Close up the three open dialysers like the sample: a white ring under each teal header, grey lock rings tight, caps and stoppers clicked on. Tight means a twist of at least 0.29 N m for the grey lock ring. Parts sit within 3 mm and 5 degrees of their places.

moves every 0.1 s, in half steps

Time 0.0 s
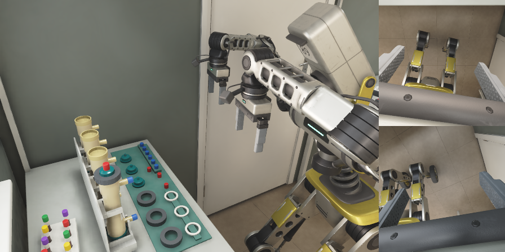C528 R528610510501600500474500596110e579571559 L543603418500600500473500596110e576561355

hold
R506494494501498502500
R526482477505488504500
R545470460509480506500
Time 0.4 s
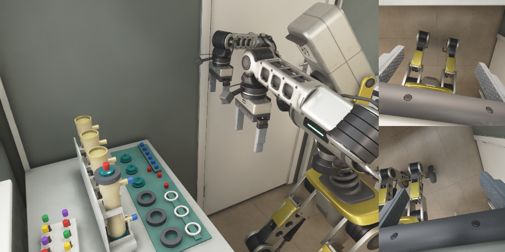C528 R532608506498600502468497595110e579570558 L543603418500600500473500596110e576561355

R548474463510480505500
R528486480507488503500
R508498495
hold
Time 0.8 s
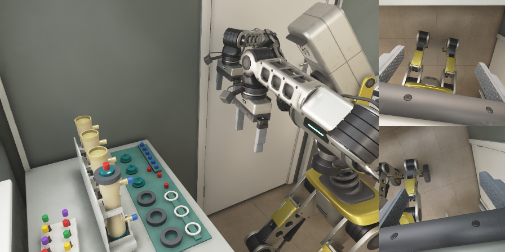C528 R537605503496600506461493592110e581565556 L543603418500600500473500596110e576561355

R500500500
hold
R500494500 L500494500
R500482500e502480499 L500482500e500482500
R500468500e502464499 L500468500e500466500
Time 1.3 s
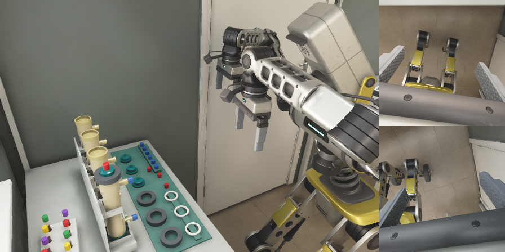C528 R537603503496600506461493592110e582564556 L543601418500600500473500596110e576559355

R500456500e502456499 L500456500e500456500
R500448500e501454497 L500448500e501456502
R500452500e502456499 L500452500e501456502
R500458500e500458500 L500458500e500458500
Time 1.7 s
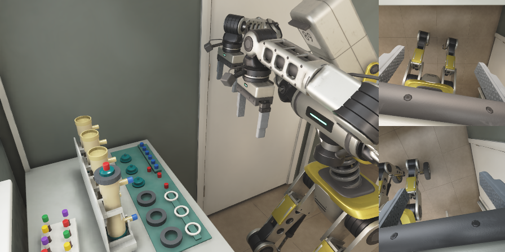C528 R537594503496600506461493592110e582554555 L543592418500600500473500596110e576550356

R500458500e500458500 L500458500e500458500
R500458500e500458500 L500458500e500458500
R500460500e500460500 L500460500e500458500
R500460500e500460500 L500460500e500460500
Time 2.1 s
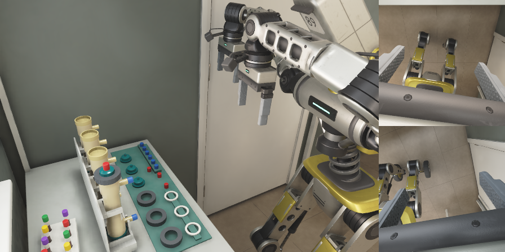C528 R537584503496600506461493592110e582545555 L543582418500600500473500596110e576541356

R500462500e500460500 L500462500e500460500
R500462500e500460500 L500462500e499460498
R500462500e498460501 L500460500e499460498
R500466500e499462503 L500466500e499460498
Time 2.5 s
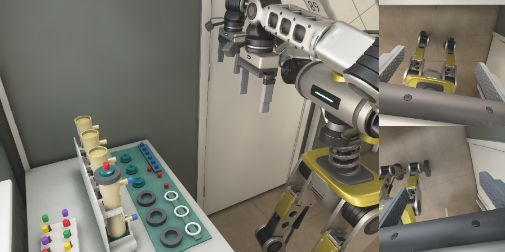C528 R537577503496600506461493592110e582536556 L543574418500600500473500596110e576532356

R500478500e498472504 L500478500e498470497
hold
hold
hold
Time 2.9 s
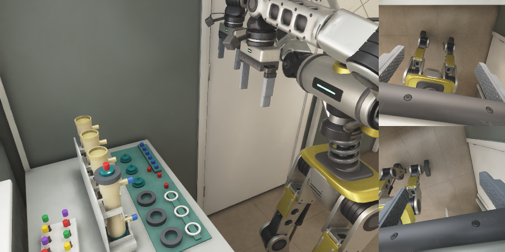C528 R537573503496600506462493592110e582533556 L543571418500600500473500596110e575529355

hold
R500498500
hold
B500500496
B500500489
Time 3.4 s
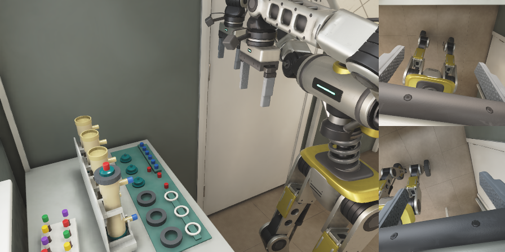C528 R537573503496600506462493592110e582533556 L543570419500600500474500596110e575529355

B500500481
B500500475
B500500469
B500500462
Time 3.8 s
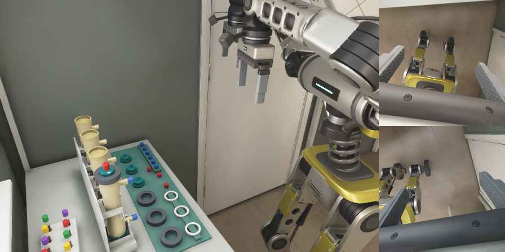C528 R541573509497600506468493595110e590533559 L541570424500600500480500598110e569528359

R501500502 B500500456
B500500450
L501500502 B500500444
B500500439
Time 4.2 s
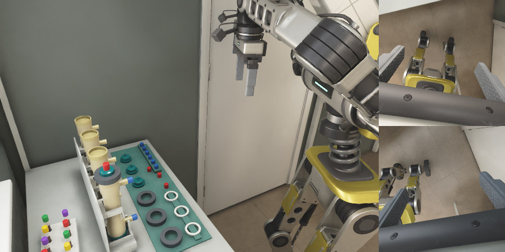C528 R552573520497600507483493598110e607533563 L539570437500600500495500600110e557528368

B500500434
B500500430
R501498502 B500500426
B500500423
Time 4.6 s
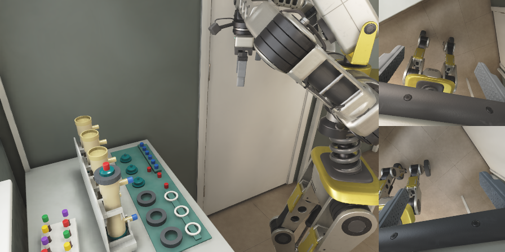C528 R569573534499600507503493600110e632533564 L540570455500600500516500599110e543528384

R500500500500502500500 B500500420
B500500418
R502500499 L499500503 B500500416
B500500415
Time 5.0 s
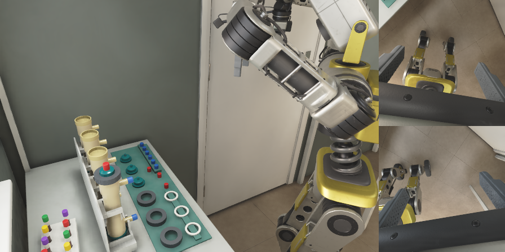C528 R592573544500600507528493596110e661533558 L545570475500600500539500592110e531528405

L500500500 B500500414
R500500500 B500500414
B500500414
B500500416
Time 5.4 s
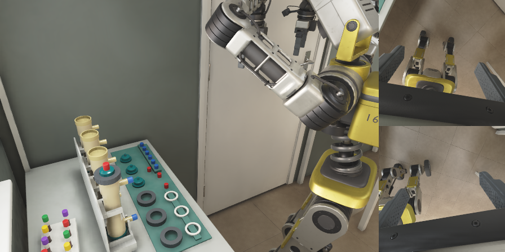C528 R619573549502600507551493586110e689533545 L555570494500600500561500579110e524529430

B500500417
B500500419
B500500422
B500500426
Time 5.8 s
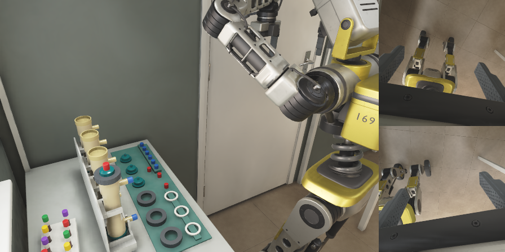C528 R645573547504600506570493571110e711533527 L569570509500600500578500562110e524529455

B500500429
B500500433
B500500438
B500500444
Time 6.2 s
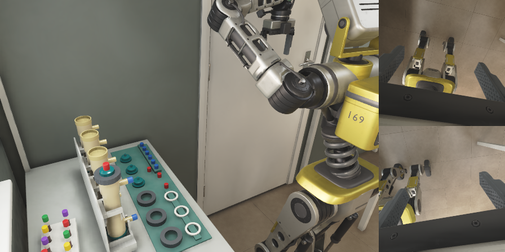C528 R663573542505600505582493557110e726533508 L582570518500600500588500547110e528528475

R498500501 B500500449
B500500454
B500500460
B500500467
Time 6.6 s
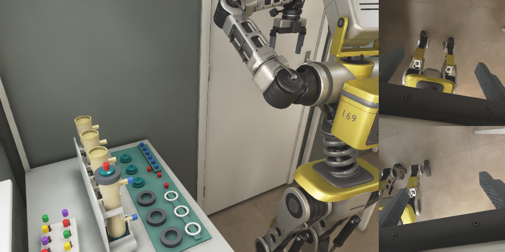C528 R678573535505600504590493543110e734533493 L594570524500600500595500532110e533528488

L499500498 B500500474
B500500481
B500500487
R498500501500498500500 L498500501
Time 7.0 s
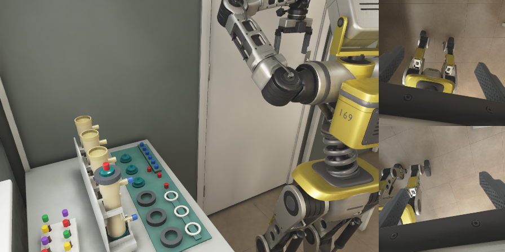C528 R683573531506600504593493537110e736533486 L599570526500600500596500526110e536528494

B503500503
B510500515
L498500501 B519500528
R496500505 B527501540
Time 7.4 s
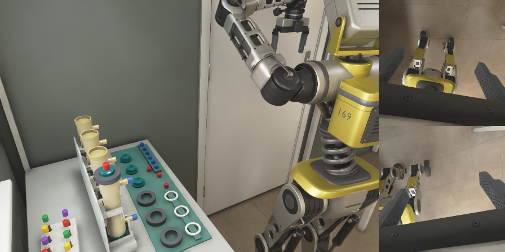C528 R679573537505600504591493542110e734533495 L595570528500600500595500530110e533529494

L497502502 B534502551
B541502560
B546503568
B549503573
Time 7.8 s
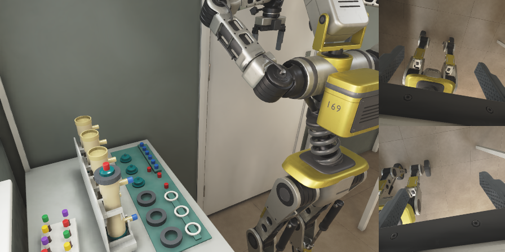C528 R656573561505600505582493557110e717533528 L575570538500600500589500546110e520529493

L498500501 B551504577
R497500499 B553504578
B552504577
L497500499 B550503575
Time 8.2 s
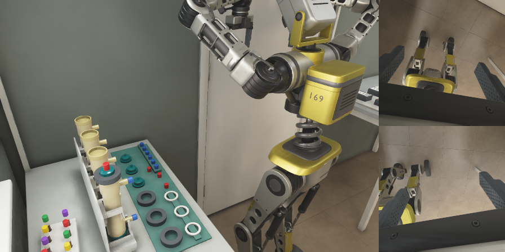C528 R625573583504600506569493572110e687532568 L550570544500600500578500563110e503529488

B546503570
B542503563
L502500499 B536502554
B529501543
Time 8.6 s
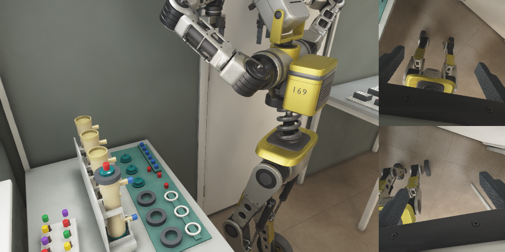C528 R586573600503600506552493585110e656532595 L522570545500600500562500578110e490529481

R504500500 B521501532
B513500520
hold
R504498500 L503498501
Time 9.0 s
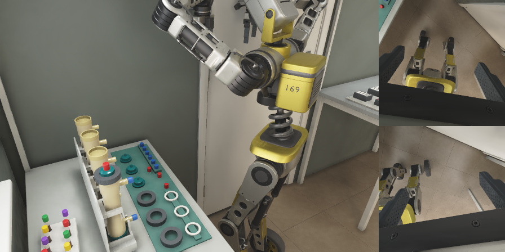C528 R574573603502600507546493589110e644533603 L513570544500600500557500582110e486529479

hold
R502500499
hold
hold
